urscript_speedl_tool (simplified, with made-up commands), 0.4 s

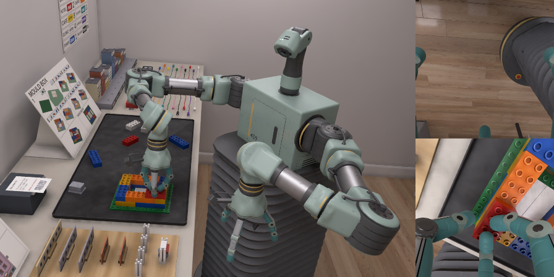R -109 760 1030, -1 100 -9, 1 9 100, 19, tips 0 -22 146, 12 9 143, -12 9 143. L 146 710 783, 0 100 0, -55 0 83, 142, tips 0 82 147, 71 -41 147, -71 -41 147. Base. Camera 843, 4 48 88, 100 -8 0

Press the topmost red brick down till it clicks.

right: speedl(in_tool([0.014, -0.006, -0.125, 0.00, 0.00, 0.03]), a=5)
right: rq_move(143)
right: set_thumb([0.000, 0.000, 0.000])
right: set_index([0.017, 0.002, -0.002])
right: set_middle([-0.008, -0.001, -0.003])
left: speedl(in_tool([0.004, 0.000, 0.002, 0.00, -0.01, 0.00]), a=5)
left: rq_move(0)
left: set_thumb([0.000, 0.000, 0.000])
left: set_index([0.000, 0.000, 0.000])
left: set_middle([0.000, 0.000, 0.000])
set_base([0.000, 0.000, 0.000])
